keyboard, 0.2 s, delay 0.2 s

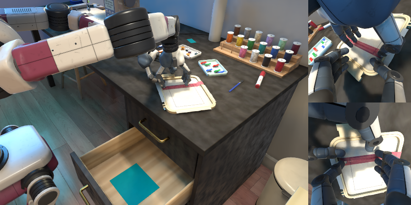R 82 494 788, 14 99 3, 97 -14 19, 75, tips 0 -47 144, 23 46 147, 0 46 146, -23 46 146. L 55 490 834, 75 55 -38, -63 40 -67, 52, tips 0 35 145, 23 -35 146, 0 -35 146, -23 -36 147. Camera 889, 0 61 79, 100 0 0

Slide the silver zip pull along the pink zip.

R> d11 f1 w2 l1 x6 L> a2 z5 thumb 0 1 0 ring 0 1 -1
